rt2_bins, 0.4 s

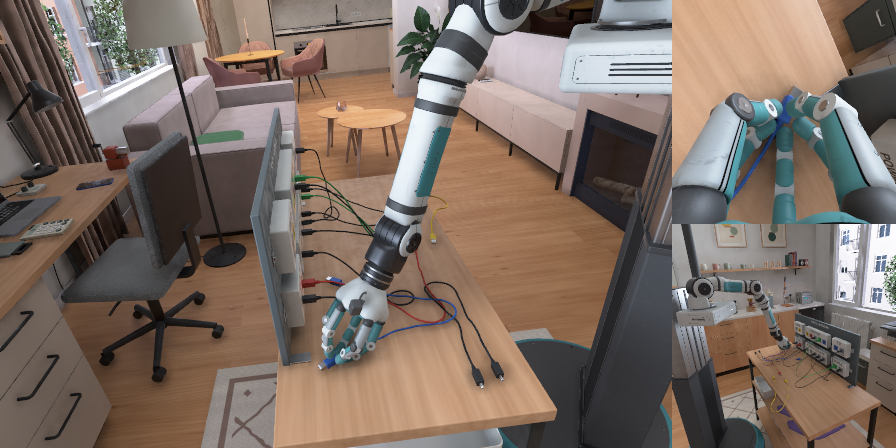R 455 556 820, 28 55 -79, 73 -66 -19, 17, tips 0 -16 147, 17 -5 147, 10 14 147, -9 14 146, -15 -6 146. Base. Camera 146 1029 1410, 45 -75 -48, -88 -47 -9

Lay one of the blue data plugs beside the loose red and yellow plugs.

0 128 128 128 128 128 128 255 128 132 126 124 130 126 126 125 126 130 125 126 132 129 126 128 128 128
